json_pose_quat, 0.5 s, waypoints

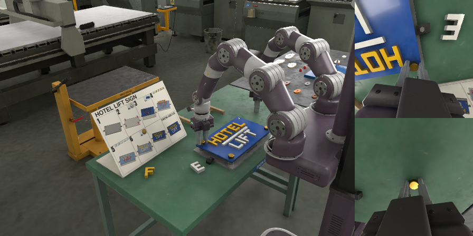R 466 -345 16, 0 0 -100, 50 -86 0, 24. L 460 146 59, 0 0 -100, 40 92 0, 24. Base. Camera -311 1088 871, 61 -62 -49, -73 -68 -4
{"right": {"position": [0.466, -0.345, 0.016], "rotation": [0.002, 0.966, 0.260, 0.001], "gripper": 0.024}, "left": {"position": [0.460, 0.146, 0.059], "rotation": [0.002, -0.203, -0.979, 0.000], "gripper": 0.024}, "base": [0.000, 0.000, 0.000]}

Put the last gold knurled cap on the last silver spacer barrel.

{"right": {"position": [0.467, -0.341, 0.068], "rotation": [0.001, 0.958, 0.285, 0.001], "gripper": 0.001}, "left": {"position": [0.460, 0.147, 0.058], "rotation": [0.002, -0.203, -0.979, 0.001], "gripper": 0.001}}
